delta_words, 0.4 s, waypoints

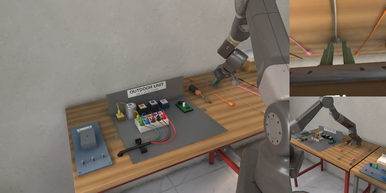R 347 528 1131, -25 76 60, -93 0 -38, 19. Base. Camera 1333, -4 46 89, 100 10 0

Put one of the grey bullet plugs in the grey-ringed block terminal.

R down 10 tipaway 0 B500500500
